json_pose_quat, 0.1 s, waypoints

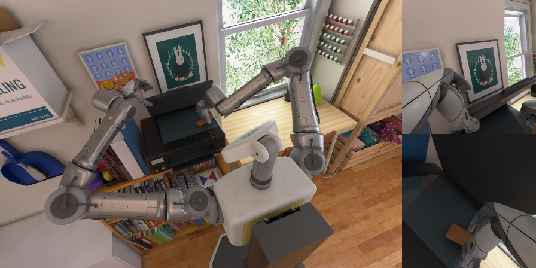R 546 41 1212, 0 0 -100, 98 19 0, 19, tips 15 21 122, 18 66 124, 7 47 71, -11 45 62. L 570 272 1429, 28 -55 -79, -89 16 -43, 70, tips 12 -8 134, 25 -94 135, 6 -94 135, -11 -95 131. Camera -231 241 1895, 70 -15 -70, -32 -94 -11
{"right": {"position": [0.546, 0.041, 1.212], "rotation": [0.002, 0.637, 0.771, 0.001], "gripper": 0.019, "thumb": [0.015, 0.021, 0.122], "index": [0.018, 0.066, 0.124], "middle": [0.007, 0.047, 0.071], "ring": [-0.011, 0.045, 0.062]}, "left": {"position": [0.570, 0.272, 1.429], "rotation": [0.054, 0.563, -0.760, 0.322], "gripper": 0.070, "thumb": [0.012, -0.008, 0.134], "index": [0.025, -0.094, 0.135], "middle": [0.006, -0.094, 0.135], "ring": [-0.011, -0.095, 0.131]}}

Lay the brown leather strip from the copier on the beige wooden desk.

{"right": {"position": [0.544, 0.041, 1.223], "rotation": [0.004, 0.637, 0.770, 0.000], "gripper": 0.004, "thumb": [0.015, 0.026, 0.121], "index": [0.019, 0.061, 0.122], "middle": [0.007, 0.048, 0.070]}, "left": {"position": [0.571, 0.271, 1.428], "rotation": [0.055, 0.559, -0.762, 0.321], "gripper": 0.067, "thumb": [0.012, -0.009, 0.134], "middle": [0.006, -0.093, 0.135], "ring": [-0.011, -0.094, 0.131]}}
